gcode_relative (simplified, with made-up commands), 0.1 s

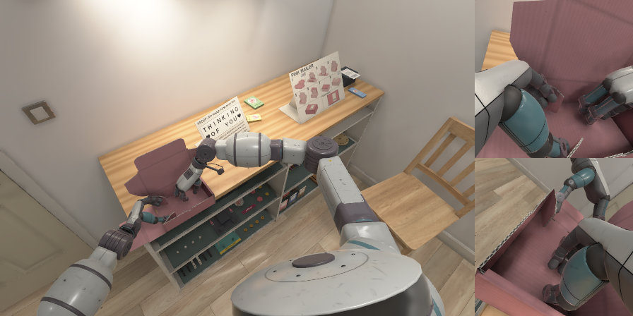R 778 -46 874, 11 2 -99, -1 100 2, 29, tips 21 33 152, 30 82 154, 6 83 155. L 761 95 903, -1 -76 -64, -100 2 -1, 70, tips 21 -13 153, 30 -104 155, 6 -104 155. Base. Camera 137 139 1839, 54 -38 -75, -59 -81 -1

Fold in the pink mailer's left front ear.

T1 G91 G1 X0.0 Y0.0 Z0.0 A0.0 B0.0 C0.0 S24.2
T1 M100 (thumb) 0.0 4.9 0.0
T1 M100 (index) 0.0 -3.9 0.0
T1 M100 (middle) 0.0 -2.0 0.0
T2 G91 G1 X-1.0 Y1.9 Z0.2 A0.0 B0.0 C0.0 S70.9
